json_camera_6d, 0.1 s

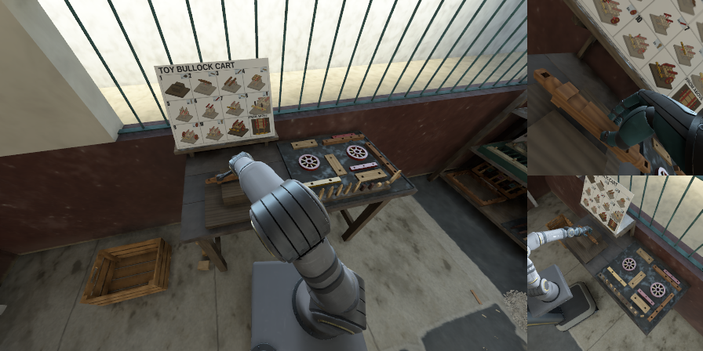R -107 -17 735, -4 53 85, -22 -83 51, 19, tips 12 20 104, 18 52 105, 3 52 105. Base. Camera 1448, 0 -65 -76
{"arm": {"position": [-0.107, -0.017, 0.735], "rotation": [-0.974, 0.168, -0.152, -0.223, -0.830, 0.512], "gripper": 0.019, "thumb": [0.012, 0.020, 0.104], "index": [0.018, 0.052, 0.105], "middle": [0.003, 0.052, 0.105]}, "base": [0.000, 0.000, 0.000]}

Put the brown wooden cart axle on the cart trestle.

{"arm": {"position": [-0.106, -0.012, 0.743], "rotation": [-0.974, 0.155, -0.163, -0.217, -0.837, 0.502], "gripper": 0.004, "thumb": [0.014, 0.034, 0.101], "index": [0.018, 0.043, 0.103], "middle": [0.003, 0.047, 0.103]}, "base": [0.000, 0.000, 0.000]}
